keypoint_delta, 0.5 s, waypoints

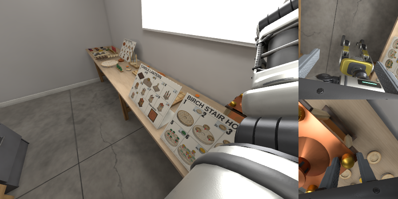R 581 327 337, 0 100 0, 100 0 6, 34. L -277 -42 45, 0 100 0, 82 0 57, 110. Base. Head -35 40. Camera 1372, 0 64 77, 100 0 0

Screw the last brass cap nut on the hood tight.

R500499500530500455470500545 L500500500
